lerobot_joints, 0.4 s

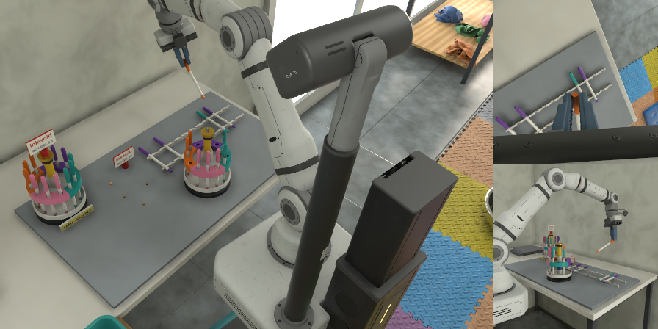R joints 3 38 69 -15 77 15, 682 -90 222, -7 -24 -97, -24 -94 25, 9. Torso joints 402. Base. Camera -361 610 1033, 51 -49 -70, -64 -76 6
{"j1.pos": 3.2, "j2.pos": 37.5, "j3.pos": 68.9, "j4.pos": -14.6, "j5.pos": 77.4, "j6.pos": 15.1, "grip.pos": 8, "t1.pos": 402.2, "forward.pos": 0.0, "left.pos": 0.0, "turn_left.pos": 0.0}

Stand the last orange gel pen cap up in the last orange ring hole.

{"j1.pos": -5.0, "j2.pos": 29.1, "j3.pos": 76.6, "j4.pos": -20.8, "j5.pos": 73.3, "j6.pos": 34.5, "grip.pos": 6, "t1.pos": 402.2, "forward.pos": 0.1, "left.pos": 0.0, "turn_left.pos": 0.0}
